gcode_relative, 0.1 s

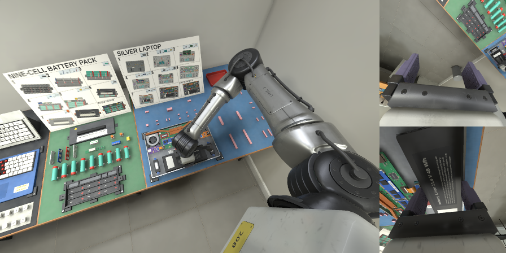R 346 -179 34, 1 0 -100, -86 50 -1, 74. L 512 403 416, 0 0 -100, 0 -100 0, 94. Base. Head -48 62. Camera 203 -48 694, 31 -35 -88, -74 -67 0

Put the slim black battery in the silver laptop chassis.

T1 G91 G1 X0.0 Y0.0 Z0.0 A0.0 B0.0 C0.0 S88.5
